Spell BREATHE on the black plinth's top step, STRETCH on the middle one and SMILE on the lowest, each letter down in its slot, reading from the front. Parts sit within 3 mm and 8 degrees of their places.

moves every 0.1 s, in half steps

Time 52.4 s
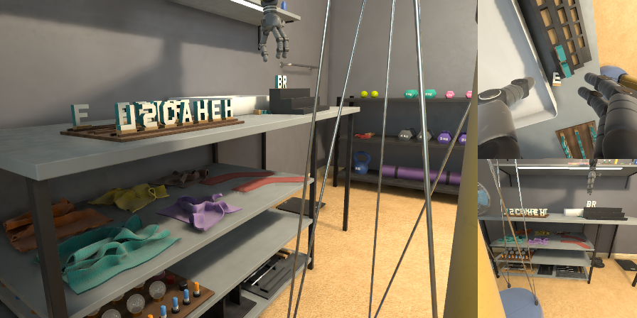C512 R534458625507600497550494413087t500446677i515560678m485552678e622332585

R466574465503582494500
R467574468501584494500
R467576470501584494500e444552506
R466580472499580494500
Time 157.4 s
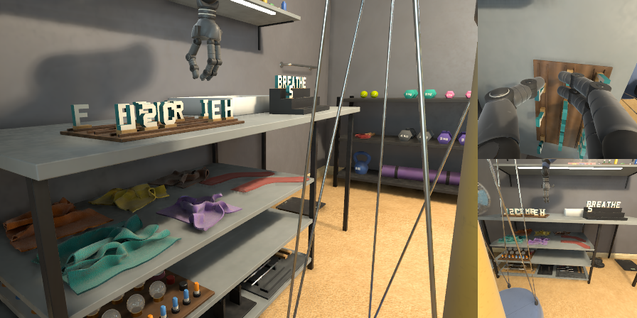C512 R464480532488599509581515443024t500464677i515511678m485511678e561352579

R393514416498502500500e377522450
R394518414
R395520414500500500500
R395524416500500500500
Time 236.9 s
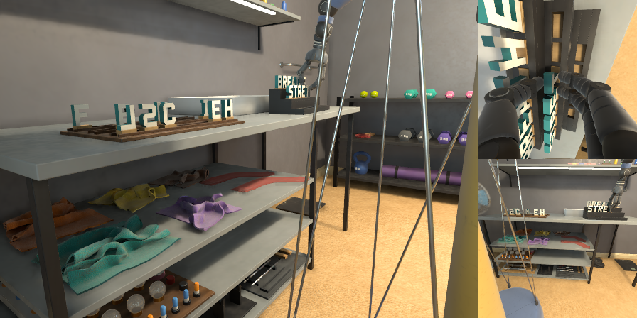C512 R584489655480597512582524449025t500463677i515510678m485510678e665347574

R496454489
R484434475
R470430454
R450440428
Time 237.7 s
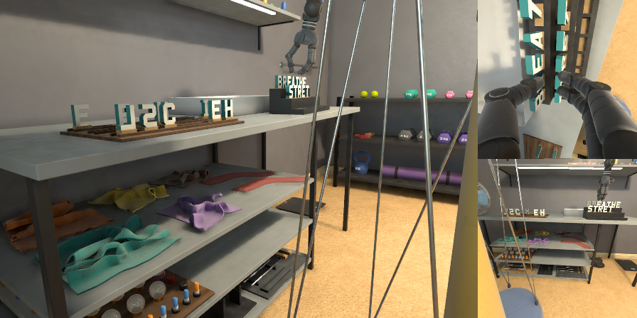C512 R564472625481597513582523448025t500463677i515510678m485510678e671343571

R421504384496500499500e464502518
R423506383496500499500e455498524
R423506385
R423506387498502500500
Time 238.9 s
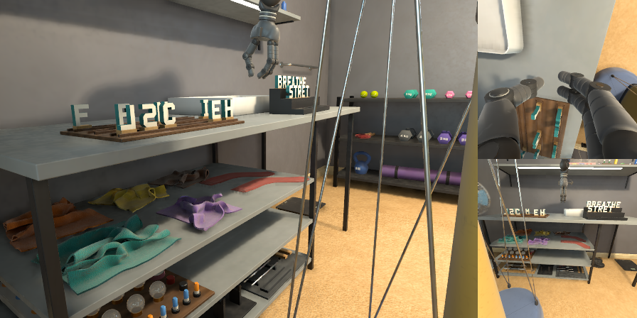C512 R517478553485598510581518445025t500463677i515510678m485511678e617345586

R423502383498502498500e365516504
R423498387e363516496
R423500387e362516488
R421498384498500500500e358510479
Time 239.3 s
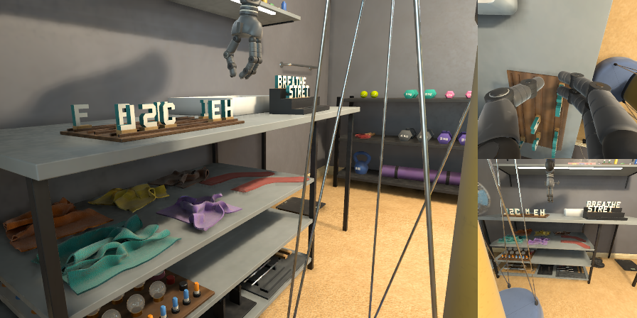C512 R499479525486599509581516444025t500463677i515510678m485511678e585348585

R423498385498502498500
R421496384498502498500
R421498384e361514451
R421500384498500498500
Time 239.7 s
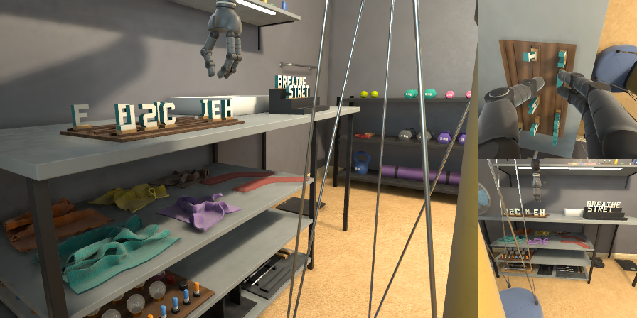C512 R482479500488599508581515443025t500463677i515510678m485511678e552350575

R423502385
R423506385498502500500e379522430
R423510387
R423520387
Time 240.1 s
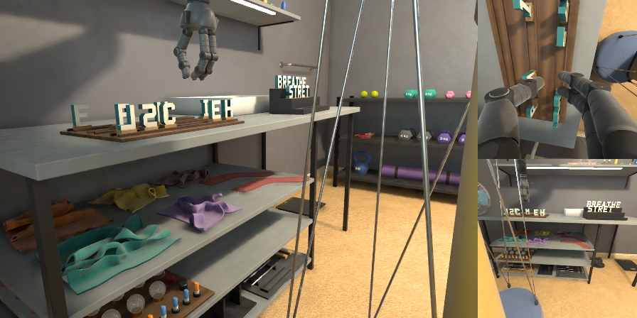C512 R466481476489599508580513442025t500463677i515510678m485511678e524354559

R426530389500500500500
R438540406e420544423
R454544429500500500500e444538439
R473542457
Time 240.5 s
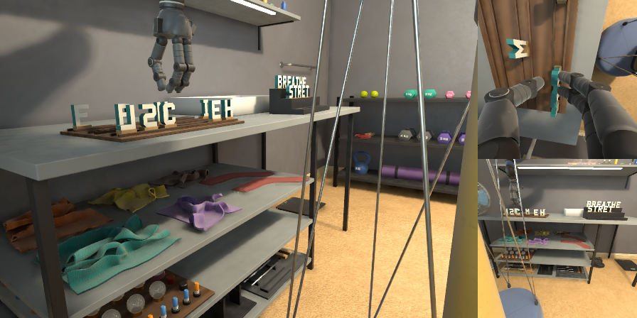C512 R454491457491599508580512442025t500463677i515510678m485511678e506363541

R487532479
R497518493
hold
hold
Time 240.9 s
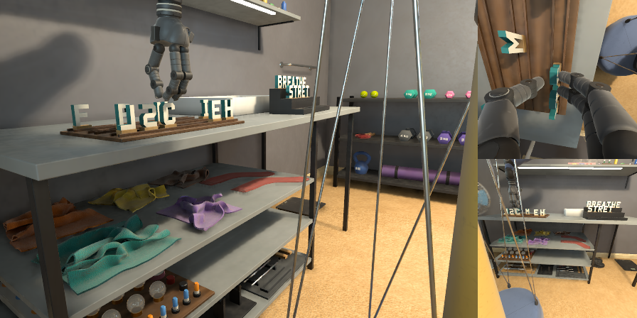C512 R453494456490599507580512442025t500463677i515510678m485511678e504367538

hold
hold
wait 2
R501500496
hold
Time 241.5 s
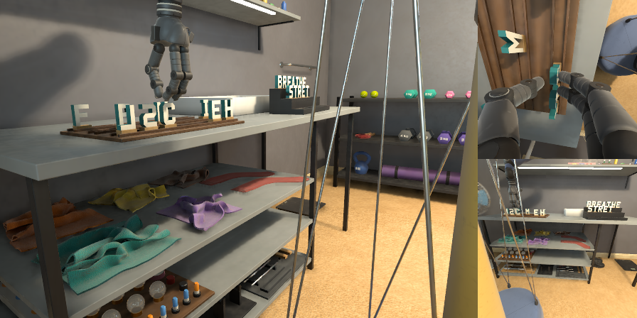C512 R453494456490599507580512442025t500463677i515510678m485511678e504367539

hold
R500498498
hold
R504500499
R509504497
R509512497
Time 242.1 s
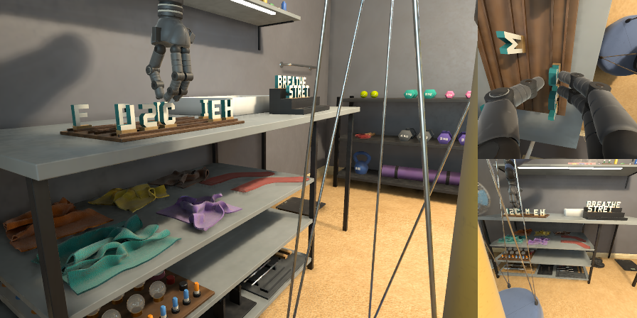C512 R454495456490599507580512442025t500463677i515510678m485511678e504367539

R504522499
R500526498
R500522498
R500514498
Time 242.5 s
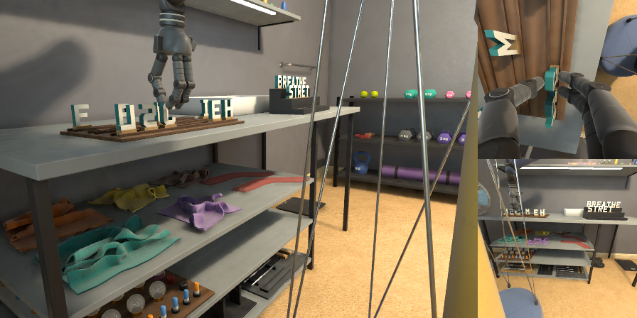C512 R454500456490599507580512442025t500463677i515510678m485511678e505371538

hold
hold
hold
Rt500504500i500494498m500494498
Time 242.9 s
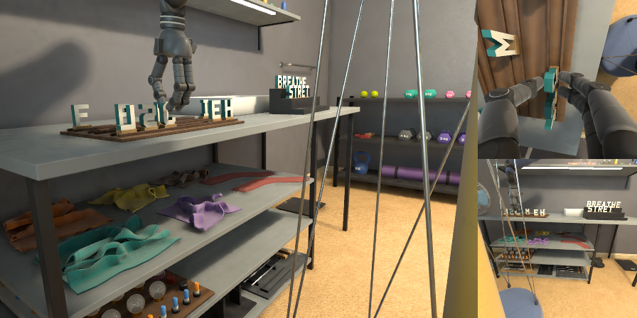C512 R454501456490599507580512442024t500464677i515510678m485510678e505372538

hold
Ri500495498m500494498
Ri500497498m500496498
Rt500501500
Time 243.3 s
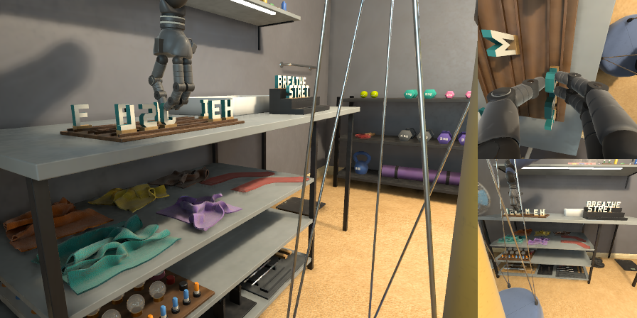C512 R454501456490599507580512442015t500467677i515504676m485504675e505372538

hold
Rt500503499i500498498m500498498
Rt500504499
Rt500505498
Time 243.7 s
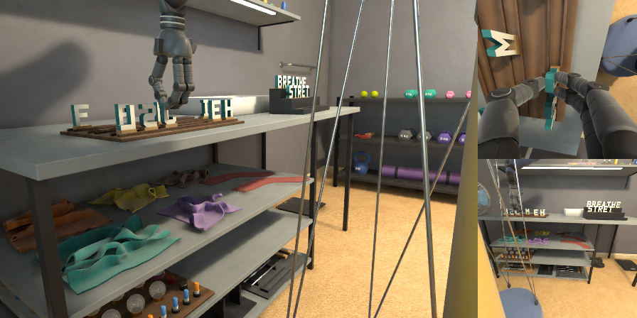C512 R454501456490599507580512442013t500468677i515504674m485503674e505372538

Ri500497498m500497498
Rt500505499i500496498m500496498
Ri500495497m500495497
Ri500494497m500494497
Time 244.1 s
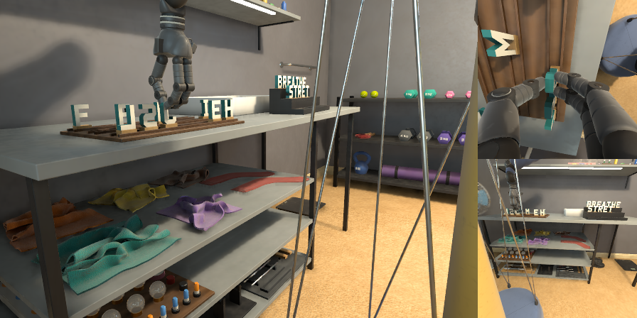C512 R454501456490599507580512442012t500468676i515503674m485503673e505372538

hold
R501496496
R502484498
R505466505
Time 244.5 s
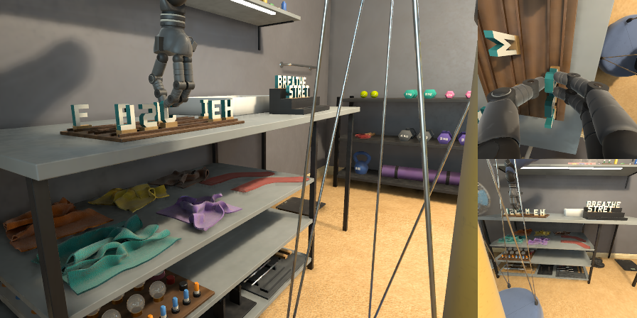C512 R455499457490599507580512442012t500468677i515502673m485502673e505371539

R519446528
R536434551e545448557
R553436577e570446575
R565446593500500500500e590450585
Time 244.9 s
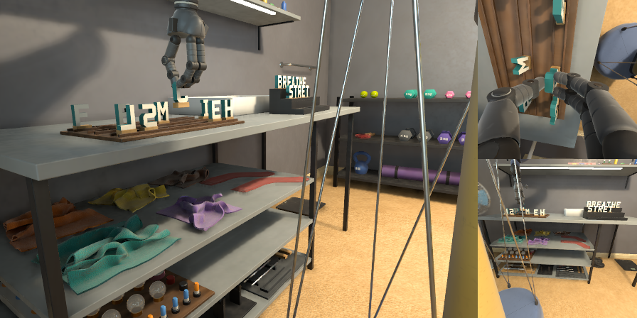C512 R463486470489599507580513442012t500468677i515502673m485502673e514361550

R573458604e606454588
R575466605
R574472607
R574478607502498500500
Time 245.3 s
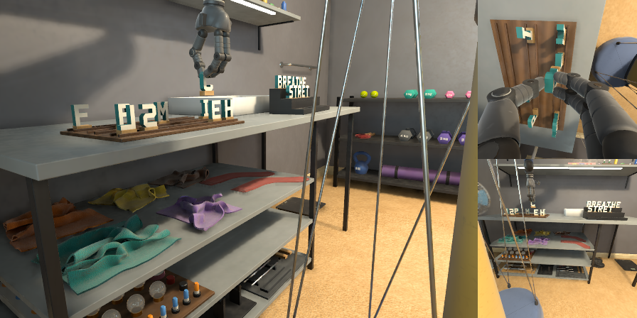C512 R479480494489599507580513442012t500468677i515502673m485502673e538352568

R574482607e637474565
R576484607e642472558
R576486607502500500500e649480551
R574488607e651484541
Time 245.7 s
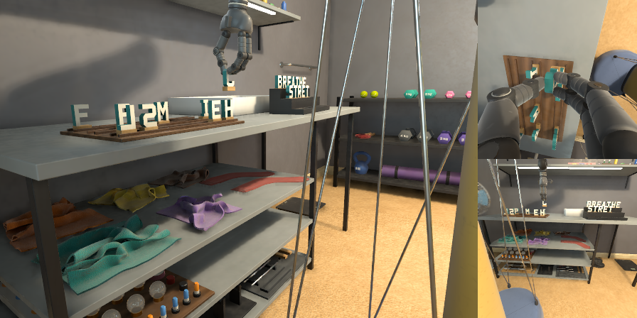C512 R494477518487599508581515443012t500468677i515502673m485502673e568347581

R576492607502498500500e655490532
R576492607e655492522
R576496607e650492515
R574496607502500500500e648490504
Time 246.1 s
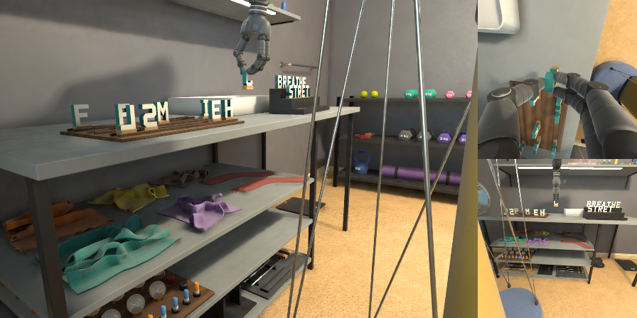C512 R510476542487599508581516444012t500468677i515502673m485502673e600345586

R574496609502500502500e647494498
R576498609e638496490
R577496605502498500500e627500484
R576486607504498503500e626494480
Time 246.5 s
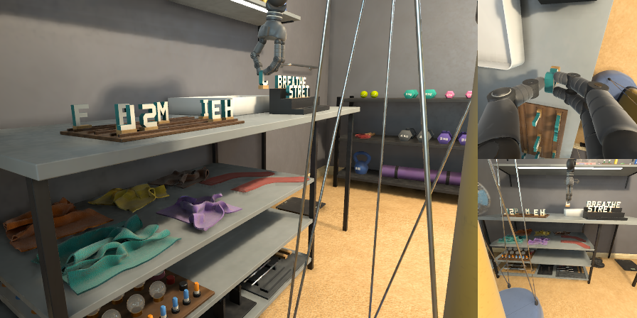C512 R526475567486599509582517445012t500468677i515502673m485502673e629343585

R573476604e614494476
R573466602e605496472
R571456604502498500500e595492468
R573458604502498500500e585490468
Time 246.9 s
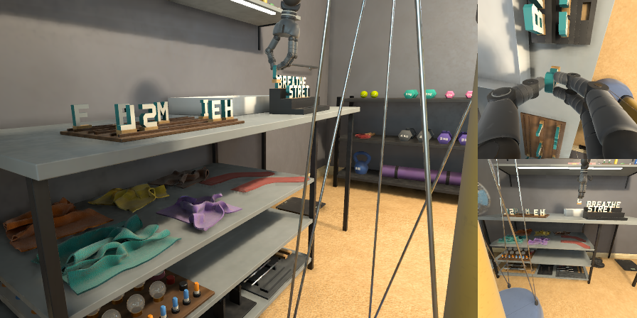C512 R542469590484598509582519446012t500468677i515502673m485502673e653341579

R571460602e574496471
R573458604502500500500e570502470
R573462602504500501500e558500472
R573462604504500503500e547500476
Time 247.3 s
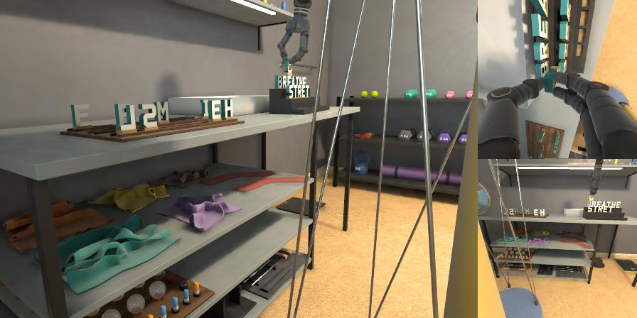C512 R557461614482598510582520447012t500468677i515502673m485502673e668341573

R573462604e536500480
R573468604502498500500
R572472606
R572478606502500500500
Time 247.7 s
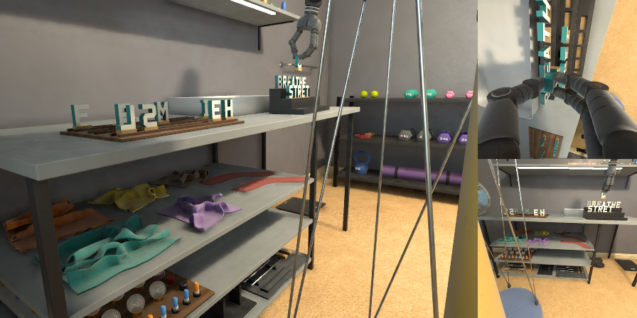C512 R573455638481598510582522448012t500468677i515502673m485502673e675341569

R576488607
R575502603504500501500e486498508
R561524588e474498512
R550546570
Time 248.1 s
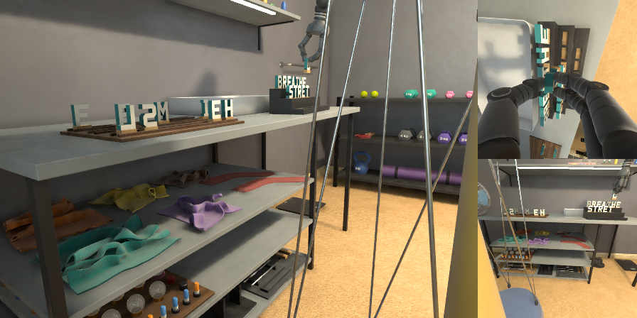C512 R587458660480597510582522448012t500468677i515502673m485502673e673340570

R534574547
R521594528
R510598510504500501500
R502588498
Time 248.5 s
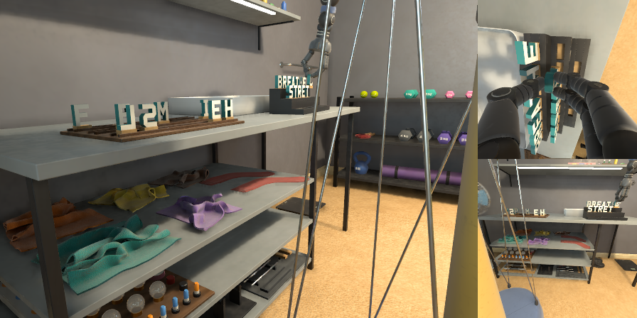C512 R591478666480597511582523448012t500468677i515502673m485502673e666345574

R497562491
R496538491
R497516491
hold
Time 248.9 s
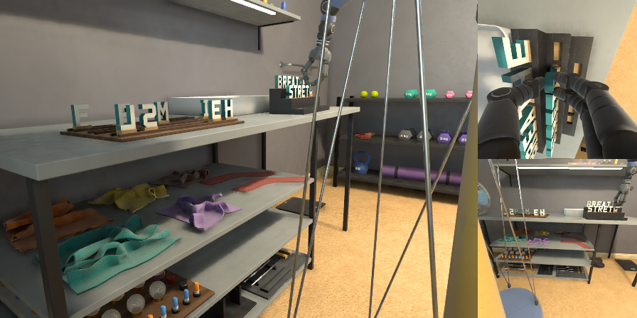C512 R591486665480597512582523448012t500468677i515502673m485502673e663348575

hold
hold
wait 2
R498496498500498500500
R498494498
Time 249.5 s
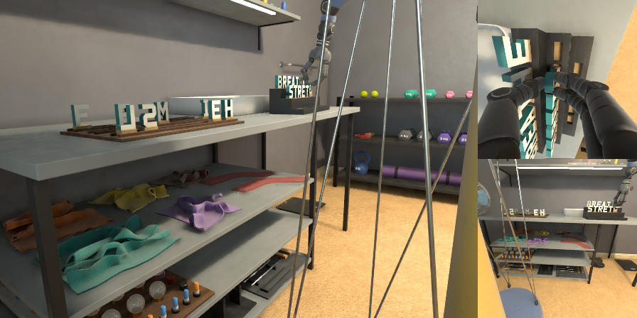C512 R591486666480597512583523449012t500468677i515502673m485502673e663348575

hold
hold
hold
R503496496
R505498497502500498500
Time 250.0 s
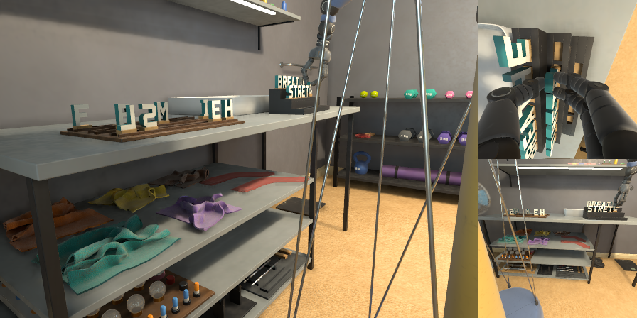C512 R591486666480597512583523449012t500468677i515502673m485502673e663348575

hold
R500500498e482502509
R500504498e480502511
R500508498
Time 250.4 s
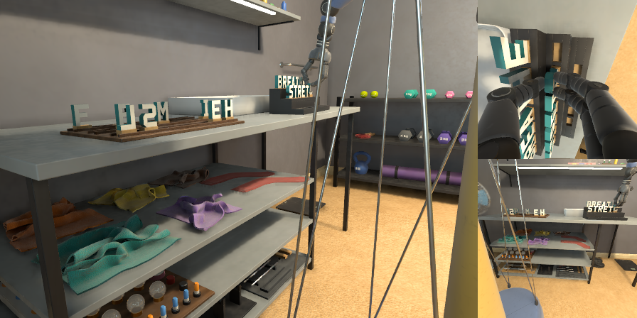C512 R591487666480597513583523449012t500468677i515502673m485502673e662347575

R501510496
R501510496
hold
R499498496
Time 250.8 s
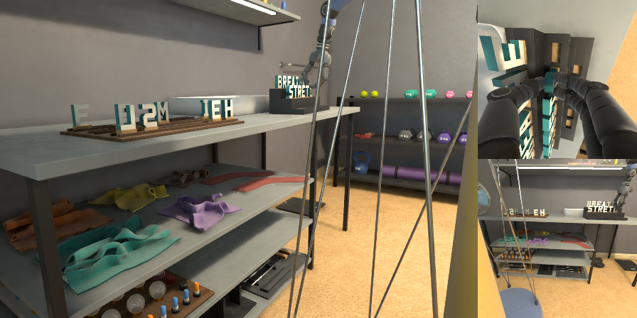C512 R591490666480597513583523449012t500468677i515502673m485502673e662348576

hold
hold
Rt500495500i500506503m500503502
Ri500505502m500505503
Rt500495500m500506503
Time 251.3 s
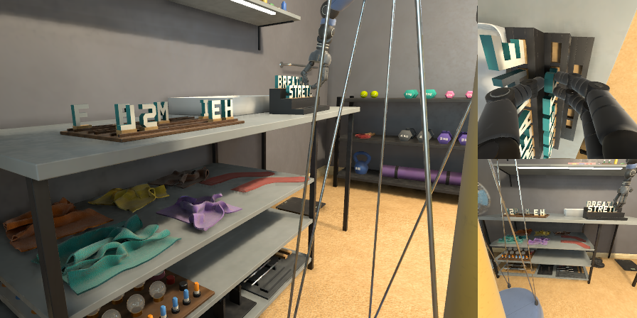C512 R591490666480597513583523449018t500464677i515505675m485504675e662348576

Ri500504500
Rt500501500i500504500m500502501
Ri500504501
Ri500505501
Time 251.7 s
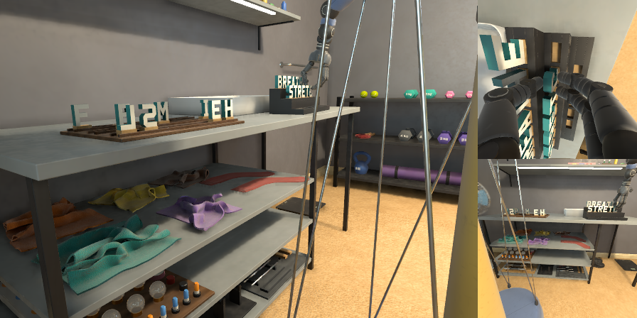C512 R591490666480597513583523449023t500463677i515510675m485508676e662348576

Ri500505501
Ri500505501
Ri500505501
Ri500505501
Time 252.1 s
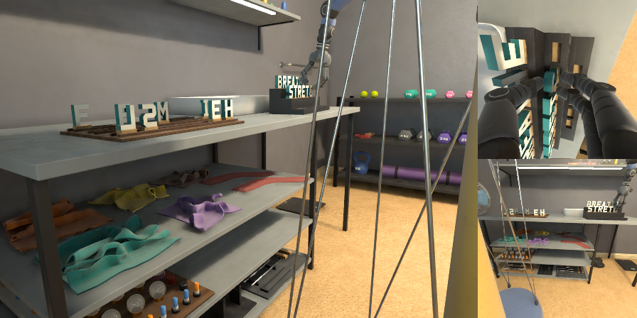C512 R591490666480597513583523449026t500464677i515515676m485508676e662348576

Ri500505501
R501494496i500505501
R499478496i500505501
R496458491i500505501
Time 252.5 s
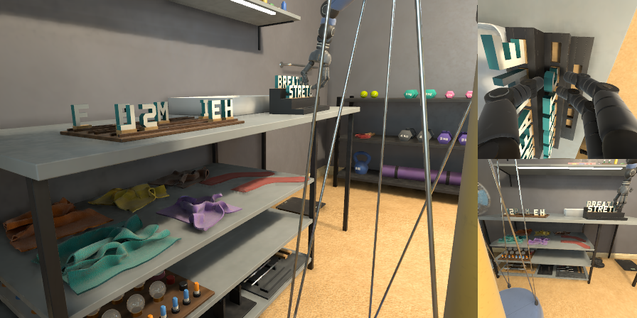C512 R591488666480597513583523449029t500464677i515521678m485508676e662348575

R486442475500498500500i500505500
R477440457i500504500
R457452431500498498500
R441470408498496498500
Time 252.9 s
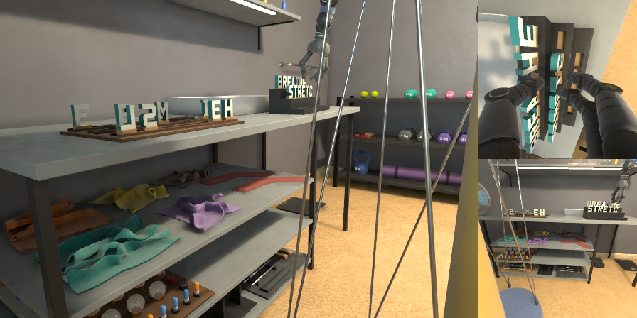C512 R586477657480597513584524450031t500464677i515526678m485508676e670345572

R430484394498494498500e502494502
R424494389498494498500e494494501
R427500387498494498500e489498504
R429502386498492498500e482502509
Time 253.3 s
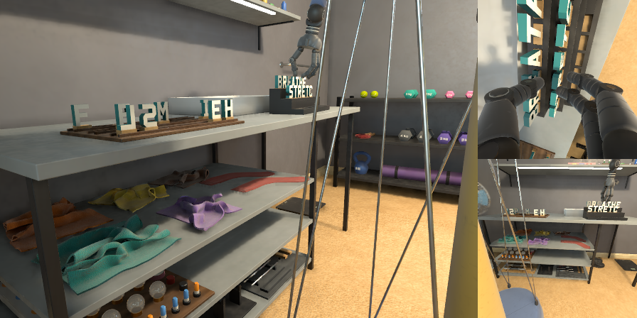C512 R571476634482598512586522454031t500464677i515526678m485508676e670344572

R427502385498492500500e475500514
R425504387498492500500
R425504387500492498500
R427504387500492498500
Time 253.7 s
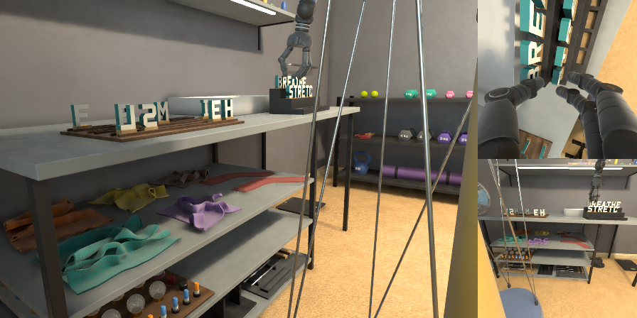C512 R555477609483598512589521459031t500464677i515526678m485508676e664344575

R427504387498492498500e442500526
R427502387498492498500e434496529
R425500387500490498500e426500527
R427502385500490498500e420502528
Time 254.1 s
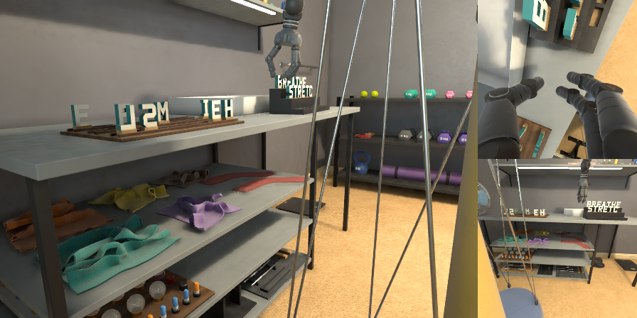C512 R540478585484598511592519465031t500464677i515526678m485508676e650344580

R427502385498492498500e410506527
R427500387498492498500e402506525
R425500387500492498500e390506523
R427502385500492498500e383508518
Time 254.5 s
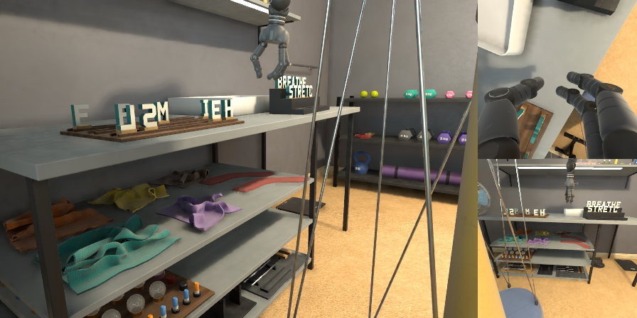C512 R526479563485598510594518470031t500464677i515526678m485508676e626345585

R427502387500492498500e380514513
R427504387500492498500e369514505
R427508385500494498500e362516500
R427512387500494498500e361520493
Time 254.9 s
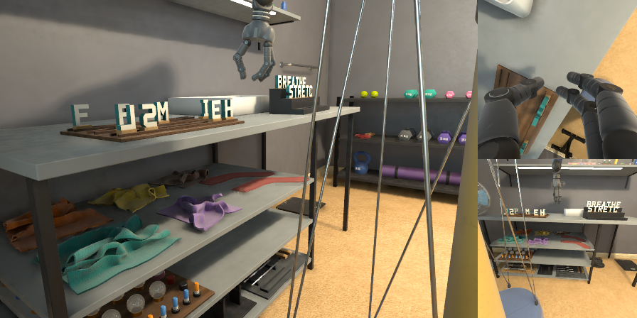C512 R508481536486598510596516476031t500464677i515526678m485508676e596347586

R428520390500494498500e363530484
R432528394500494500500e368532474
R443536411500496500500e391538472
R458542429
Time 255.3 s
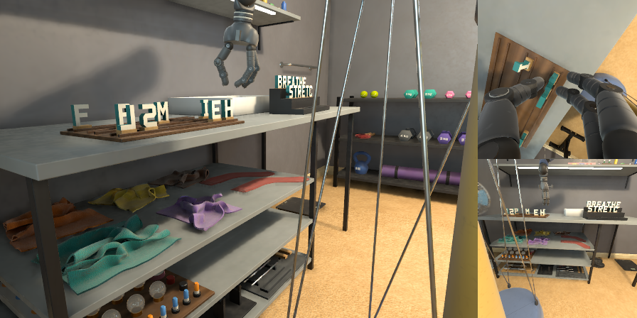C512 R494488514487599510597515479031t500464677i515526678m485508676e566354580

R475538457500498500500
R489530480
R497516491
hold
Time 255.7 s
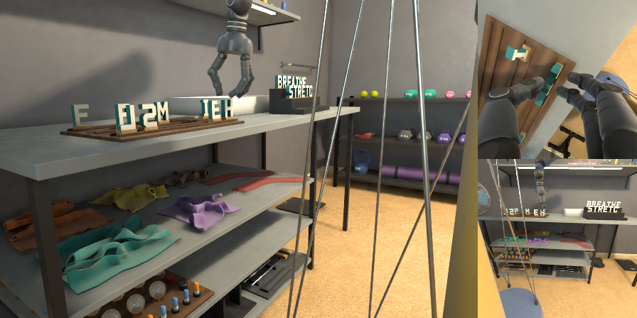C512 R491495508487599510597515480031t500464677i515526678m485508676e559360577

hold
hold
R496502499
R495508503
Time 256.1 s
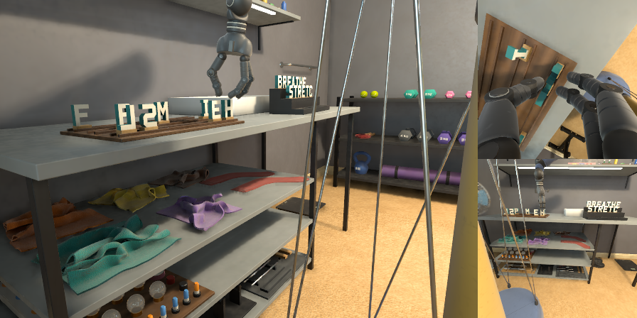C512 R490495508487599510597515480031t500464677i515526678m485508676e559360577

R497516504
R500520500
R501520496
R499518496
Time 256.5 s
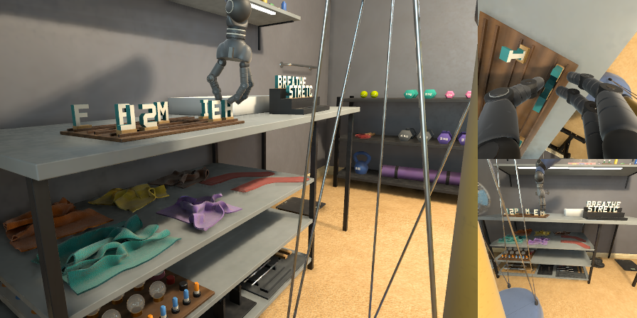C512 R490500509487599510597515480031t500464677i515526678m485508676e559363577

R499510496
hold
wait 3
R500498498
R502498498
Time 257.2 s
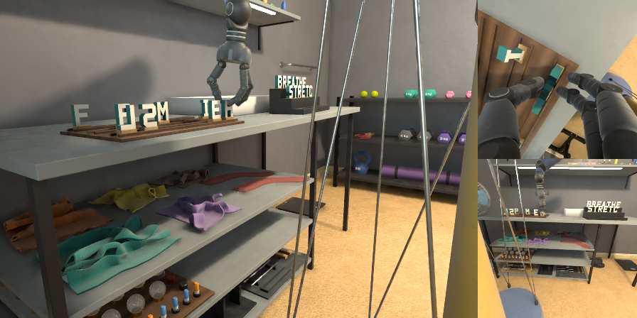C512 R490501509486599510597515480031t500464677i515526678m485508676e559365576

hold
hold
hold
Rt500504500m500492496
hold
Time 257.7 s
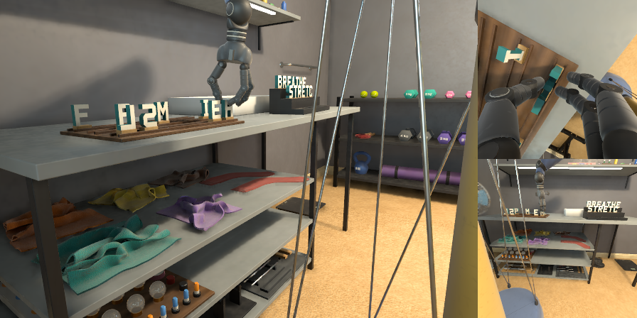C512 R490501509486599510597515480027t500466677i515526678m485504675e559365576

Rm500493496
Rm500496497
Rt500501500m500496497
Rt500502500m500495497
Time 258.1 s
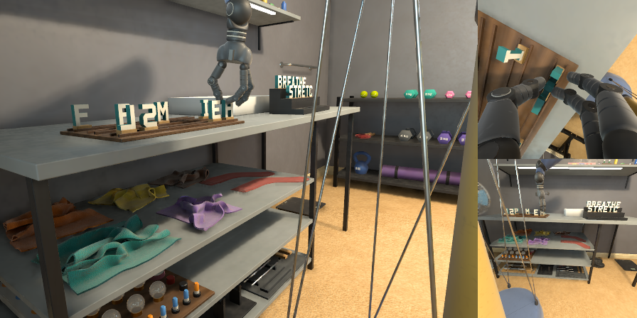C512 R490501509486599510597515480024t500467677i515526678m485499671e559365576

Rt500503499m500494496
Rt500504499m500493496
Rt500505499m500493496
Rm500493495
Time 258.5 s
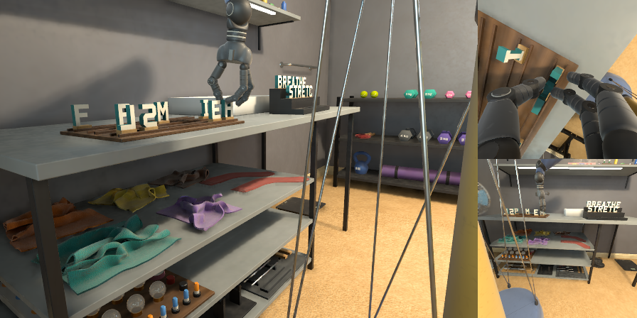C512 R490501509486599510597515480023t500467677i515526678m485498670e559365576

Rt500506498
hold
hold
hold
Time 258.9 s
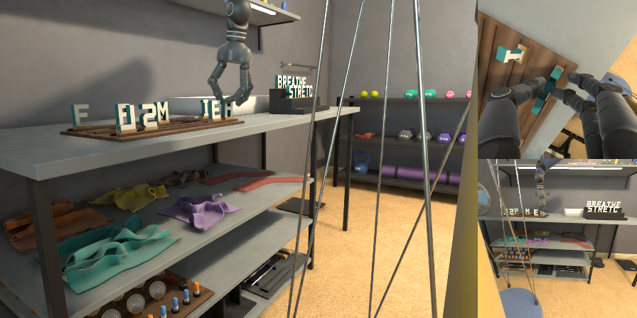C512 R490501509486599510597515480022t500468676i515526678m485498670e559365576

R500494498
R502480500
R508462510e520470512
R524446535e549452521
